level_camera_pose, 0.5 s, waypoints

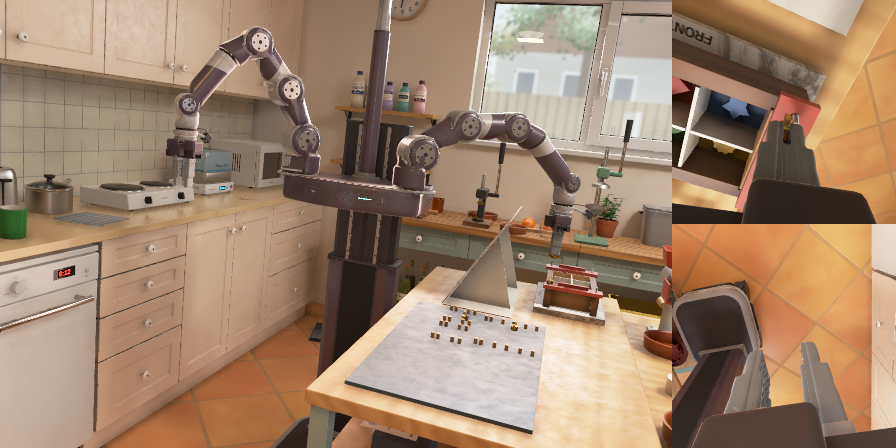R -426 224 1690, 0 100 -1, -93 1 37, 27. L 747 347 1837, -1 100 -1, 18 1 98, 3. Base. Camera 486, 2 18 98, 100 -10 0
R393556673500600499407501537027 L687587709499600499518501598003 B500500500

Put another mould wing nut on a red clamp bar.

R393556672500600499407500537027 L688587712499600500513500599000
